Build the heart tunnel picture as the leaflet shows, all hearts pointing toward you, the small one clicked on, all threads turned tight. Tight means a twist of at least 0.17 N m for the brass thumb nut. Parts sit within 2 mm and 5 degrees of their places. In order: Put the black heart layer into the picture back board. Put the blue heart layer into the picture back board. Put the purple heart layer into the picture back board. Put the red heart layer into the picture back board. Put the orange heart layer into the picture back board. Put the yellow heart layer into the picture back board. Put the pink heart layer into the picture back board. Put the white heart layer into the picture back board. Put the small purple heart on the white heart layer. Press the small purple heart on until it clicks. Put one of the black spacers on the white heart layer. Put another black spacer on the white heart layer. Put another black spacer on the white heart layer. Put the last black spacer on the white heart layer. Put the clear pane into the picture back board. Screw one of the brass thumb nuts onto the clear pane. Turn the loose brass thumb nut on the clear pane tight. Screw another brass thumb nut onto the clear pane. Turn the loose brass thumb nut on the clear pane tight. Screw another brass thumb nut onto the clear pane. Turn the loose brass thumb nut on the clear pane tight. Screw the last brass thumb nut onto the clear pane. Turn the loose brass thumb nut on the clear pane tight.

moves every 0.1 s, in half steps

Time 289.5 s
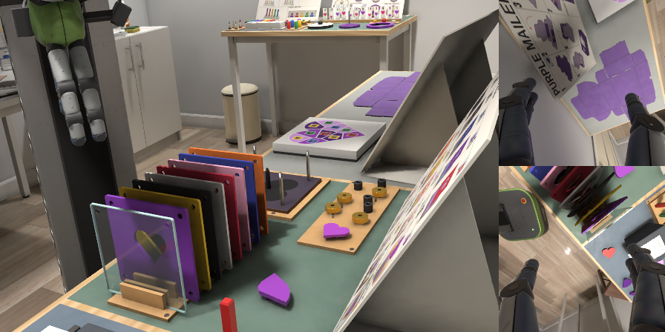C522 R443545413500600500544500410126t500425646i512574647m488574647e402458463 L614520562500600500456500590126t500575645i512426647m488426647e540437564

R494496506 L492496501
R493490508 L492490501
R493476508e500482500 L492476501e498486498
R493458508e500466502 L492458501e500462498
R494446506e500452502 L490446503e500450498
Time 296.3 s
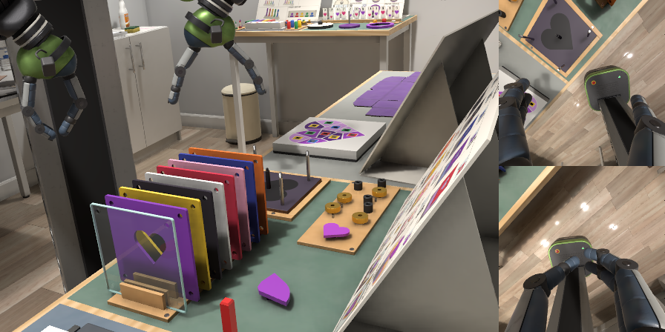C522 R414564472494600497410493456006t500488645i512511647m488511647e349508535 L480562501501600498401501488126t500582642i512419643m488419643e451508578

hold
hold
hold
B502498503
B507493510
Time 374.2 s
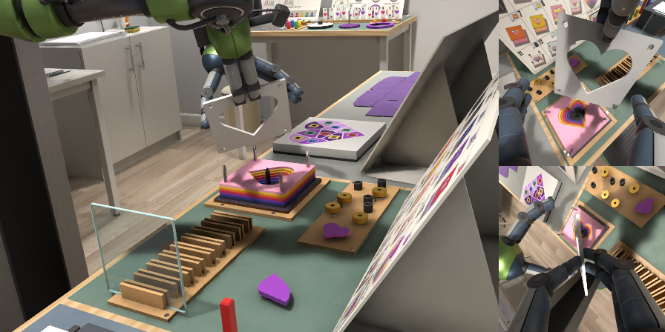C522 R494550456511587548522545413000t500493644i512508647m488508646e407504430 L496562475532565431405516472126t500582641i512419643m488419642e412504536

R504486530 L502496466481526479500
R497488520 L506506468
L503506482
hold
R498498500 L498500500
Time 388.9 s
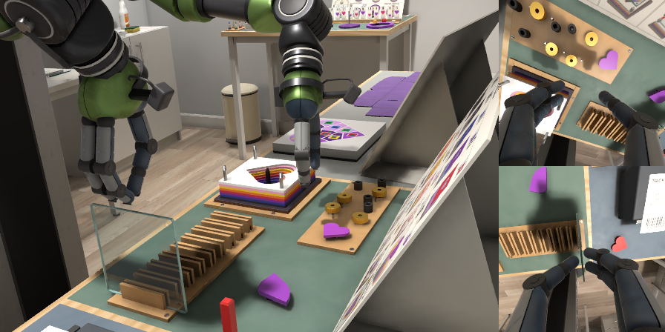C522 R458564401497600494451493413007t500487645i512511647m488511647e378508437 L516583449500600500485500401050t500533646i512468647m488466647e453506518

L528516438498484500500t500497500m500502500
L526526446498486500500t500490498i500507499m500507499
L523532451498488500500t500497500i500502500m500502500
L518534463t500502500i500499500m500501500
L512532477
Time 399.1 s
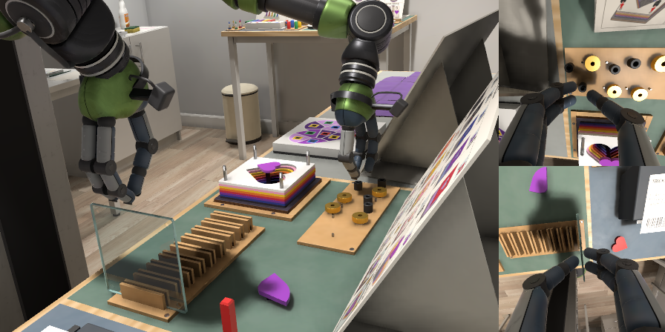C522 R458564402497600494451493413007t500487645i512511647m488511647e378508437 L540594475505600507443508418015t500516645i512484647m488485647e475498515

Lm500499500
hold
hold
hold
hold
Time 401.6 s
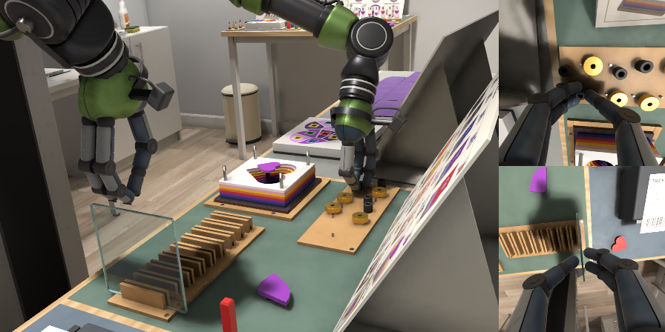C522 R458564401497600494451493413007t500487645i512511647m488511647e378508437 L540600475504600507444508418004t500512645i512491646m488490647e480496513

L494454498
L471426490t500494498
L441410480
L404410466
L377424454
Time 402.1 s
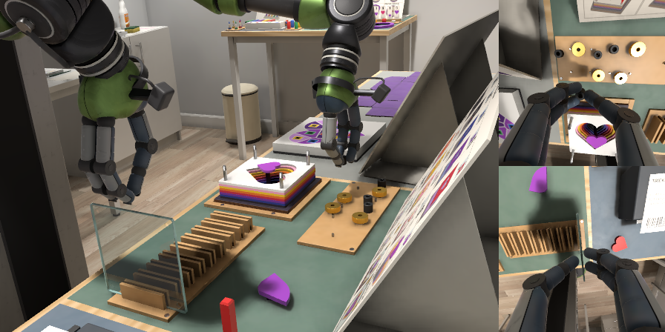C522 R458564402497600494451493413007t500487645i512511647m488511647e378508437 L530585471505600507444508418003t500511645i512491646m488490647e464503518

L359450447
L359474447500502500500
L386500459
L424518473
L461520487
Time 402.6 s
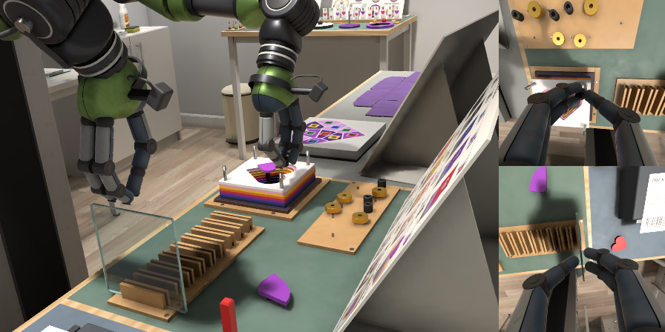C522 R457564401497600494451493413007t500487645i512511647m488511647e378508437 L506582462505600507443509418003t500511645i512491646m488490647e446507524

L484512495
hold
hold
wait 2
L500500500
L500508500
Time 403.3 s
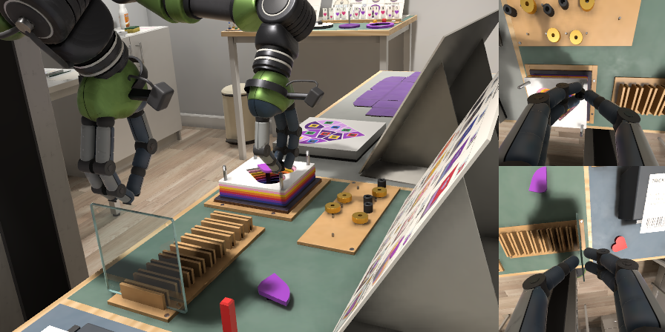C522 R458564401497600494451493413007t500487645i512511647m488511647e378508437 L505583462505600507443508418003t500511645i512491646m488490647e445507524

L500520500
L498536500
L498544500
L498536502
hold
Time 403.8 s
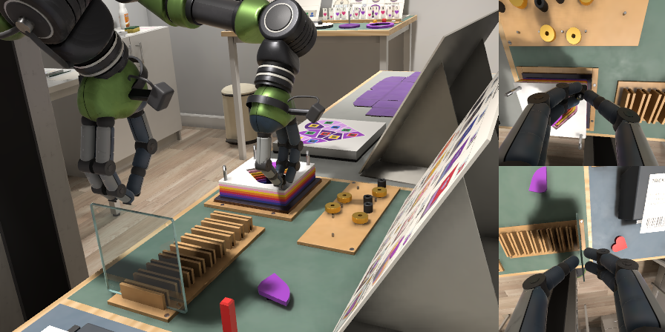C522 R458564401497600494451493413007t500487645i512511647m488511647e378508437 L505590462505600507443508418003t500511645i512492646m488490647e447507522

hold
hold
hold
Lt500497499i500502499m500503499
L500498500500500502500t500501500i500501500m500501500
L500498500502500502500t500502500i500498500m500498500
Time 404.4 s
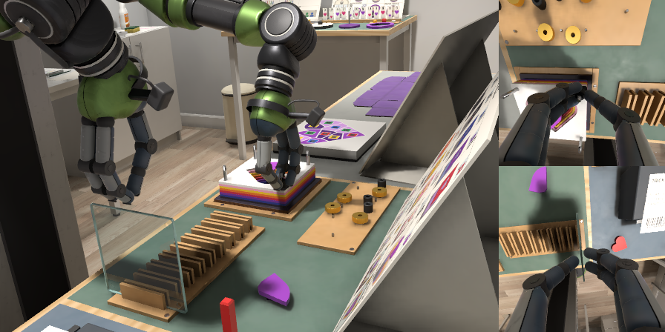C522 R458564401497600494451493413007t500487645i512511647m488511647e378508437 L505591462505600507443508418005t500512645i512491646m488489647e447507522

Lt500503500i500497500m500497500
L498494500500500500500t500503500i500496500m500496500
L498488502498504498500t500503500i500496500
L498478502498522498500t500501500
L498470502498548498500i500497500m500498500
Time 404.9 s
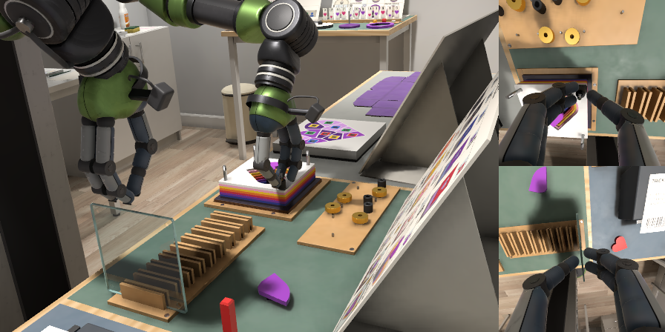C522 R458564401497600494451493413007t500487645i512511647m488511647e378508437 L505588462505600506438508422013t500516645i512487646m488485647e447507522

L500464502500586500500t500501500
L504458500500616500500i500498500
L518460497500634498500
L533466492500640496500
L545478489499640490500
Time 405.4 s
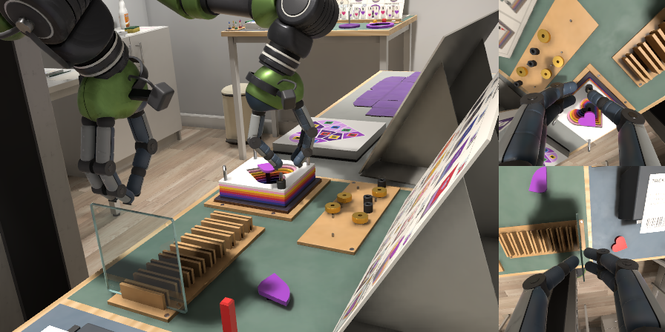C522 R458564401497600494451493413007t500487645i512511647m488511647e378508437 L509581461511599498401511496015t500517645i512484646m488484647e454505517

L553490487499642486500
L559502488503644492500
L561508486510646503500
L561514486514646507500
L561520486514644505500
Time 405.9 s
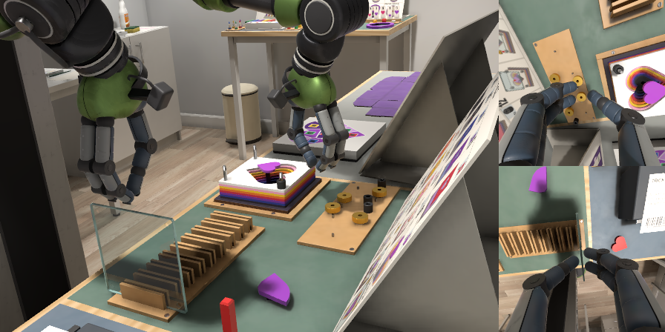C522 R458564401497600494451493413007t500487645i512511647m488511647e378508437 L522582458506599490447511584015t500517645i512484646m488484647e466499505

L559524486508644503500
L559524488504644500500
L557524488502646498500
L555526489502646496500
L551526487500646496500
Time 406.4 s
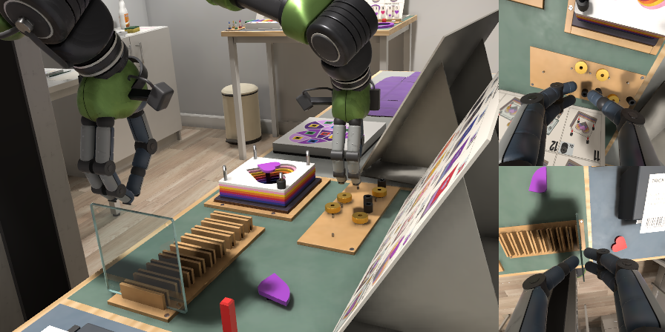C522 R458564401497600494451493413007t500487645i512511647m488511647e378508437 L534588455495600493546509588015t500517645i512484646m488484647e472494497

L545526489500644496500
L533526492498644498500
L522526495498640498500
L512522497496620496500
L506516500496594496500
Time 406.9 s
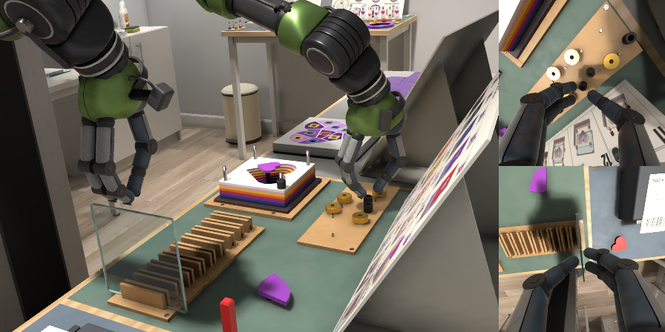C522 R458564401497600494451493413007t500487645i512511647m488511647e378508437 L540593453491600500599509511015t500517645i512484646m488484647e470497501

L502508498496558496500
hold
L500500500498510498500
hold
hold
hold
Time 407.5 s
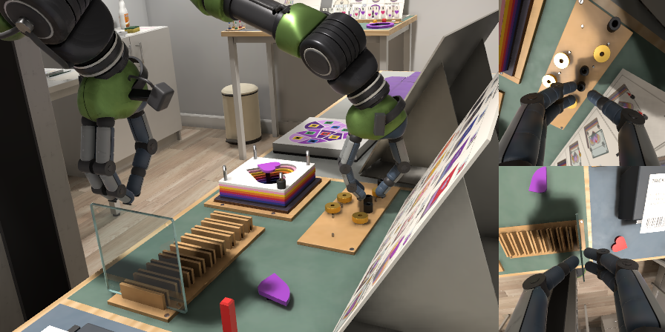C522 R458564401497600494451493413007t500487645i512511647m488511647e378508437 L541594453492600501599508492015t500517645i512484646m488484647e468498504

L496506502
L496514504
L496526504
L498534502
L500530500
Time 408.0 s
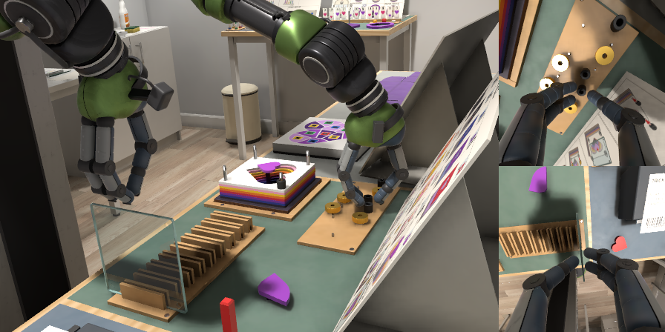C522 R458564401497600494451493413007t500487645i512511647m488511647e378508437 L540598453492600501599508492015t500517645i512484646m488484647e470497503

hold
hold
Lt500501501
hold
hold
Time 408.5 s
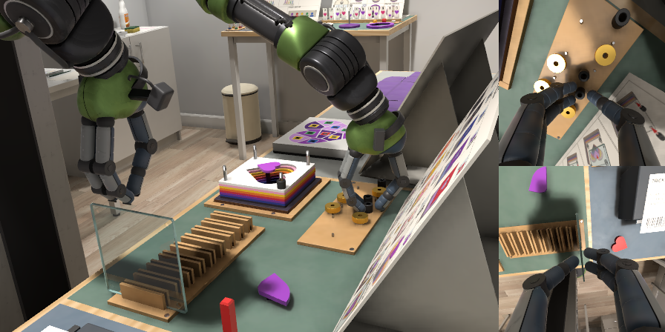C522 R458564401497600494451493413007t500487645i512511647m488511647e378508437 L540600453492600501599508492015t500516645i512484646m488484647e471496501

Lt500496500i500504500m500506499
L498500502t500495500
Lt500495500i500504500m500505500
Lt500495500i500504500m500504500
Lt500501500i500505500m500504500
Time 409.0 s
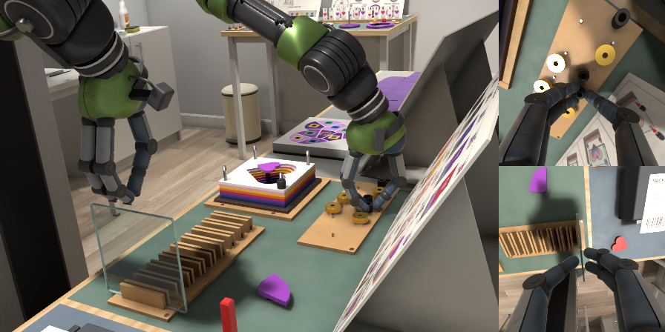C522 R458564401497600494451493413007t500487645i512511647m488511647e378508437 L540600453492600501599508492006t500512646i512489647m488490647e471496501

Lt500499500i500501500m500501500
Lt500495498i500502499m500503499
Lt500492497i500503498m500504498
L498488502t500493497
L498466502t500493498i500505498m500505498
L491442517t500494498
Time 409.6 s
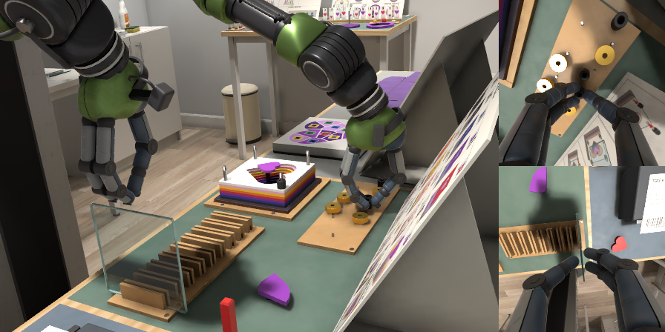C522 R458564401497600494451493413007t500487645i512511647m488511647e378508437 L540597453492600501599508492004t500510645i512489646m488490647e470497502

L473424542
L451418575
L431422604
L420436625
L415456635
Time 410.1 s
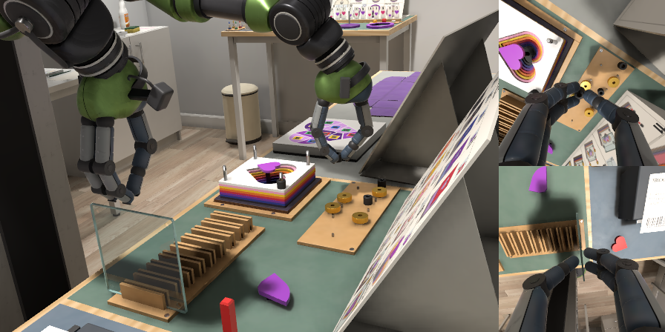C522 R457564402497600494451493413007t500487645i512511647m488511647e378508437 L529582471493600500599507492004t500510645i512489646m488490647e450506520

L424480621
L442504588
L464518554
L482516525
hold
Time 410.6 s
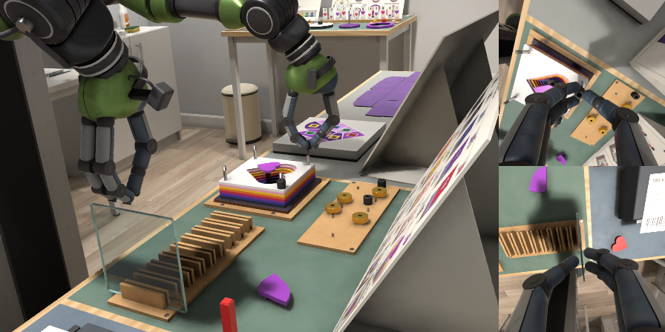C522 R458564401497600494451493413007t500487645i512511647m488511647e378508437 L520583486492600500599508492004t500510645i512489646m488490647e435508532

hold
hold
hold
L498500504
hold
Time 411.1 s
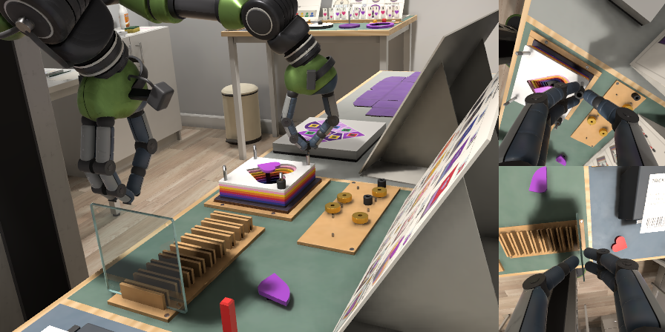C522 R458564401497600494451493413007t500487645i512511647m488511647e378508437 L520583486492600501599508492004t500510645i512489646m488490647e435508532

L500510502
L500520502
L500536502
L498544502
L496534502
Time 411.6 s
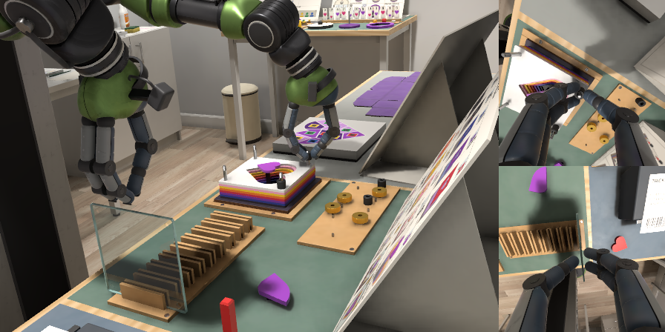C522 R458564401497600494451493413007t500487645i512511647m488511647e378508437 L520589486492600501599508492003t500510645i512489646m488491646e436508531

hold
L498506502
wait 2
L498498500
Lt500497499i500503499m500502499
L498498500498500500500t500500499i500501500m500501500
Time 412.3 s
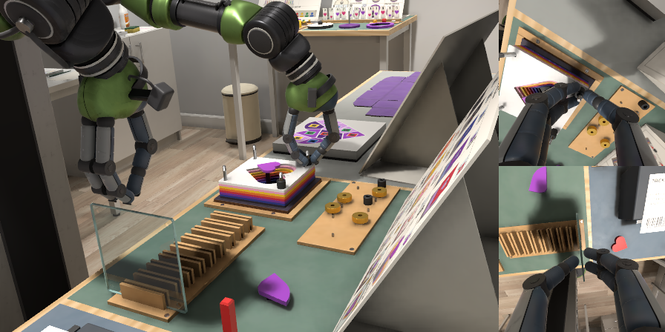C522 R458564401497600494451493413007t500487645i512511647m488511647e378508437 L520591486492600501599508492004t500511645i512489646m488491646e436508531

Lt500501500i500498500m500498500
L500498502496500500500t500502500i500497500m500497500
L500488502498500500500t500503500i500496500m500496500
L498466502500500500500t500504500i500496500m500496500
L509448487502502500500i500498500m500496500
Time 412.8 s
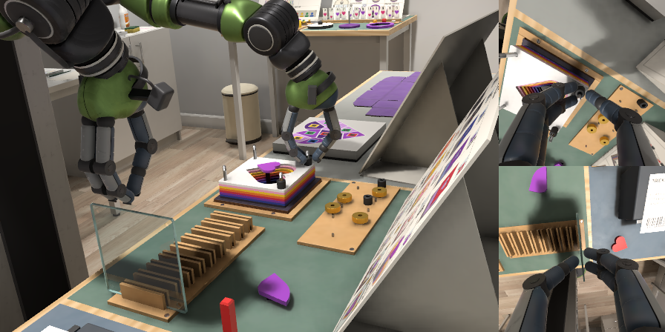C522 R458564401497600494451493413007t500487645i512511647m488511647e378508437 L520589487492600499599508492011t500515645i512485647m488487647e435508531

L529440462502510500500t500502500
L554458433502518500500
L576492409502528500500t500501500
L587526397500536500500
L589548395500538500500
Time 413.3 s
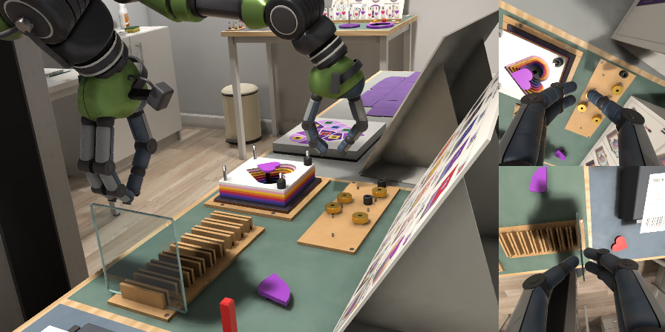C522 R458564401497600494451493413007t500487645i512511647m488511647e378508437 L531584473492600502597508478015t500517645i512484647m488484647e449507523

L574556413498536500500
L548554441498530500500
L524542469498522498500
L507524488
L500510498
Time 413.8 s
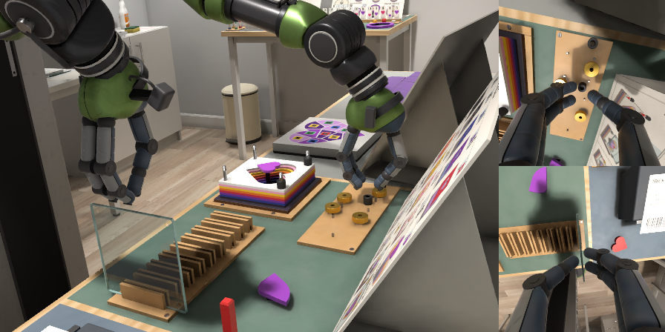C522 R458564401497600494451493413007t500487645i512511647m488511647e378508437 L542594461492600503591508459016t500517645i512484647m488484647e465501511

hold
hold
hold
hold
hold
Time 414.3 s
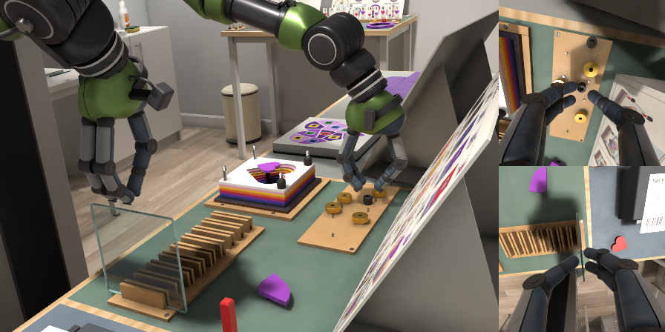C522 R458564401497600494451493413007t500487645i512511647m488511647e378508437 L542594460493600503591508459016t500517645i512484647m488484647e465501511

L498504500
L498514500
L498526500
L498534500
L498528500
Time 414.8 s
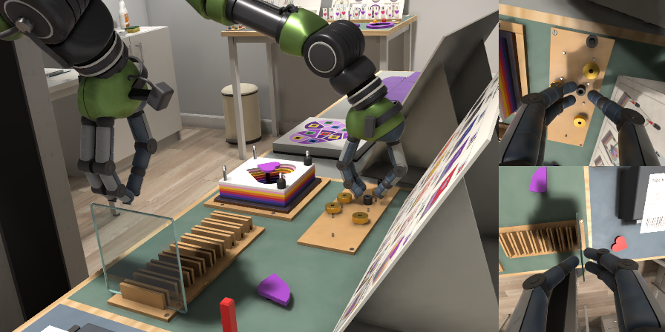C522 R458564401497600494451493413007t500487645i512511647m488511647e378508437 L542598460493600503591508459016t500517645i512484647m488484647e467500510

L498514500500500500500
hold
L498500502
hold
hold
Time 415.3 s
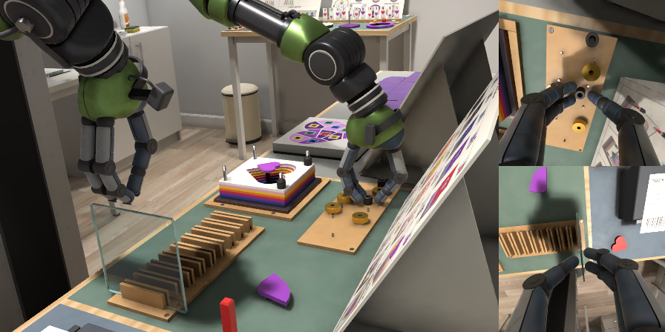C522 R458564401497600494451493413007t500487645i512511647m488511647e378508437 L542600460493600503591508459016t500517645i512484647m488484647e468500509

hold
Lt500495500i500505500m500505500
hold
Lt500495500i500505500m500505500
Lt500495500i500505500m500505500
Lt500501500i500505500m500505500
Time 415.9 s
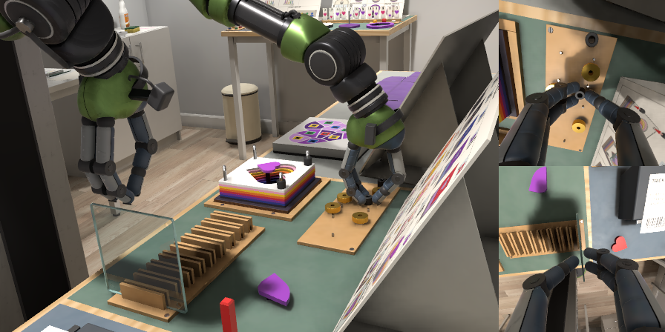C522 R458564401497600494451493413007t500487645i512511647m488511647e378508437 L542600460493600503591508459006t500512646i512489647m488489647e468500509

Lt500498499i500502499m500502499
Lt500495498i500503498m500503498
Lt500492497i500503498m500503498
L498488502i500504498m500504498
L498468502i500505498m500505498
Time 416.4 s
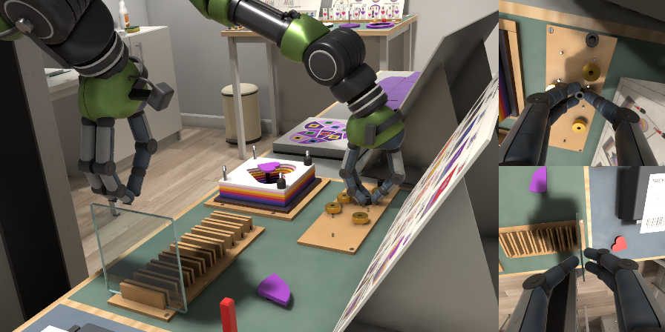C522 R458564401497600494451493413007t500487645i512511647m488511647e378508437 L542600460493600503591508459004t500511645i512490647m488490647e468500509

L480446501
L450428499
L410426498
L376434498
L354446501
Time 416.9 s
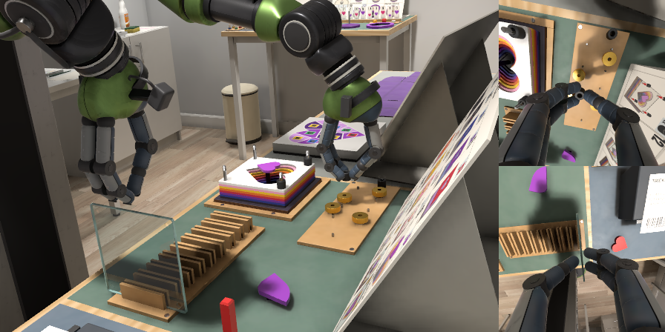C522 R458564401497600494451493413007t500487645i512511647m488511647e378508437 L530587460493600503591507459004t500511645i512490646m488490646e453505517

L343454504
L345464518
L349476540
L356486565
L363494579
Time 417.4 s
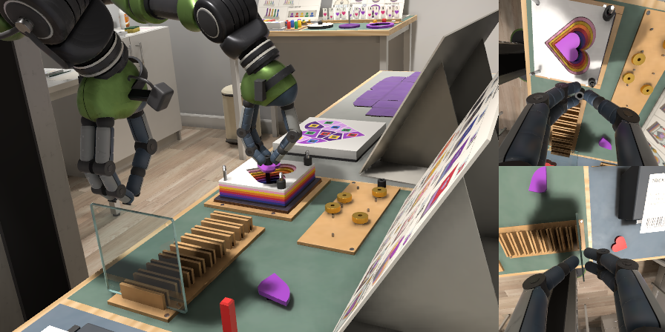C522 R458564401497600494451493413007t500487645i512511647m488511647e378508437 L499580465494600503591507459004t500511645i512490646m488490646e432508536

L385504575
L418518557
L454522533
L479516515
hold
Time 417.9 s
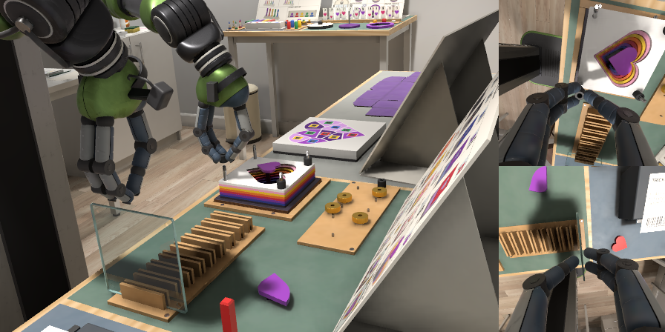C522 R457564402497600494451493413007t500487645i512511647m488511647e378508437 L482583476493600503591508459004t500511645i512490646m488490646e423505550

hold
L498500500
hold
hold
hold
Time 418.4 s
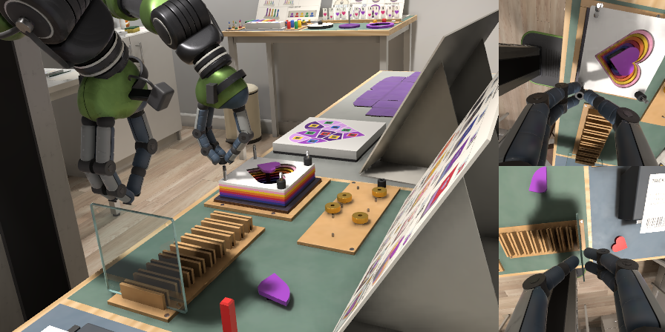C522 R458564401497600494451493413007t500487645i512511647m488511647e378508437 L482583476493600503591508459004t500511645i512490646m488490646e423505551

L500500500
L500508500
L500520500
L500536502
L498546502
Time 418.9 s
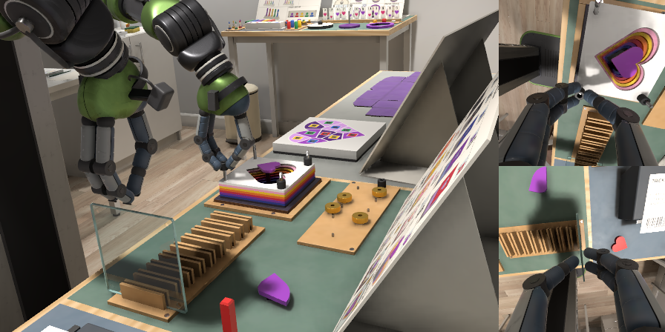C522 R458564401497600494451493413007t500487645i512511647m488511647e378508437 L482587476493600503591508459004t500511645i512490646m488490646e424505550

L498536502
L498520502
hold
hold
hold
Lt500496499i500503499m500504499
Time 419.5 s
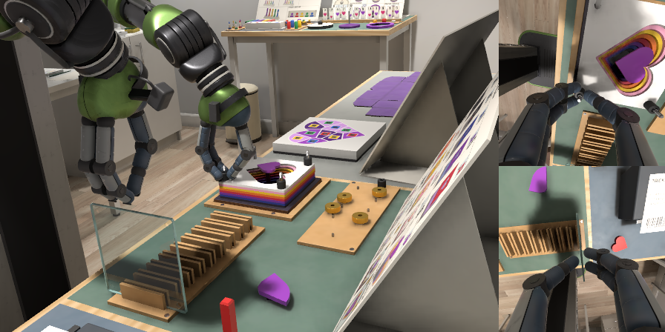C522 R458564401497600494451493413007t500487645i512511647m488511647e378508437 L482591476493600503591508459004t500511645i512490646m488490646e424505549

L498500500498500502500t500499500i500501500m500501500
Lt500501500i500499500m500499500
L498496500t500502500i500498500m500498500
L498474502t500503500i500497500m500497500
L506452502502498498500t500504500i500496500m500496500
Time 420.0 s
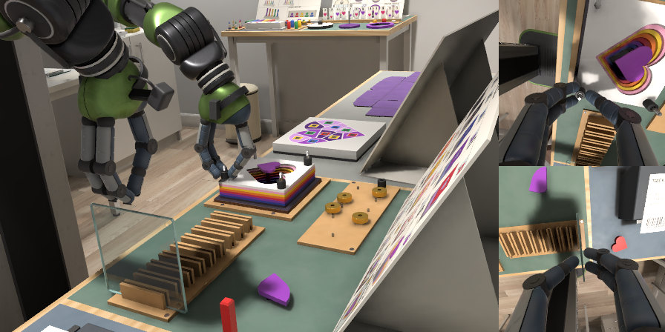C522 R458564401497600494451493413007t500487645i512511647m488511647e378508437 L482589476492600502591508459010t500514646i512488647m488487647e424505549

L540440501502496498500t500502500
L582442501502492496500t500502500i500497500
L624460500502486496500
L652480502504480496500m500499500
L666494503504478496500
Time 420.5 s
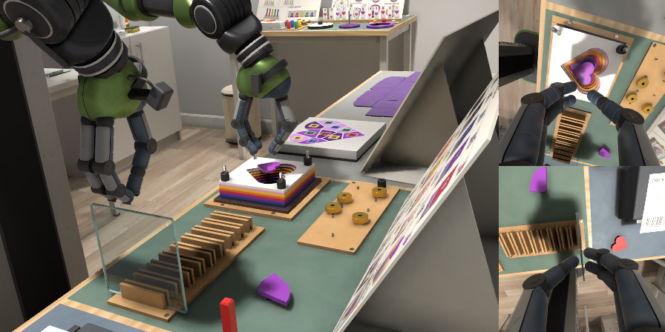C522 R457564401497600494451493413007t500487645i512511647m488511647e378508437 L503580476493600504594507467015t500517646i512484647m488485647e427507540

L670502503506476494500
L668512501507476492500
L664528503507476492500
L658544502504476494500
L646554501504478494500
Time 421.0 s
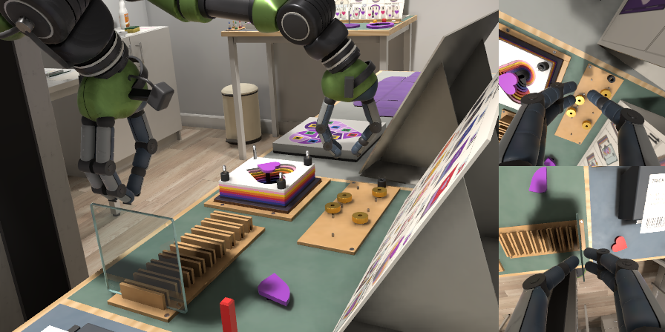C522 R458564401497600494451493413007t500487645i512511647m488511647e378508437 L538585476495600506599506484015t500517646i512484647m488484647e450506522

L612558501504482494500
L572554501504486494500
L532538500
hold
L500504500500498498500
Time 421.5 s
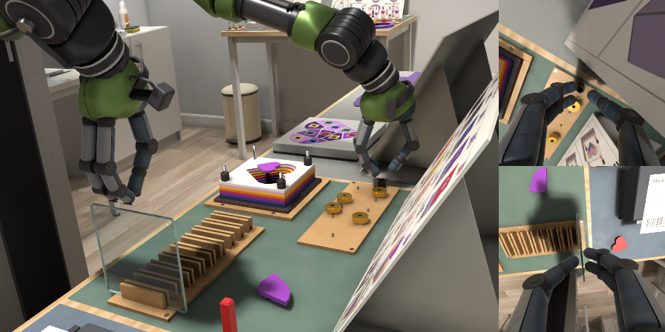C522 R458564401497600494451493413007t500487645i512511647m488511647e378508437 L551594476497600508600504492015t500517646i512484647m488484647e467501513

hold
hold
hold
hold
L498506500
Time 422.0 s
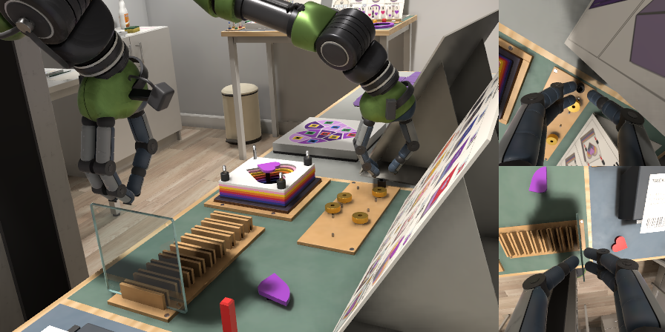C522 R458564401497600494451493413007t500487645i512511647m488511647e378508437 L551594476497600508600503493015t500517646i512484647m488484647e468501512

L496516500
L496528500
L496534500
L498526502
L498514502
